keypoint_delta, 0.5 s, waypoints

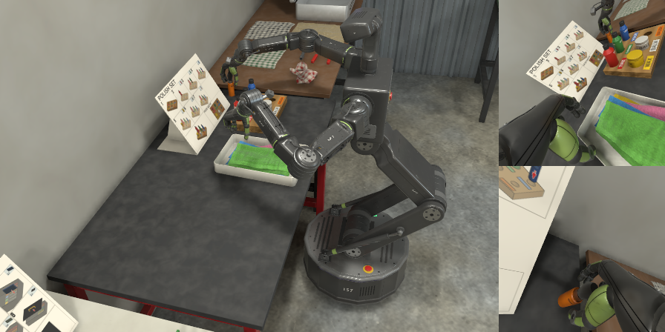R -164 1127 2143, 0 100 0, -76 1 66, 54, tips 15 13 124, 24 81 126, 6 81 126, -10 40 66, -21 39 59. L -101 1028 1534, -1 100 0, 64 1 -77, 61, tips 15 -9 124, 24 -85 125, 7 -85 125, -10 -40 66, -22 -39 59. Base. Camera 1206, -4 61 79, 100 6 0

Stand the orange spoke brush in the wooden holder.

R500517499503500497496500503t500500500i500500500m500501500r500500500l500500499 L500500500503500497497500504t500500500i500500500m500500500r500500500l500500500 B500500500
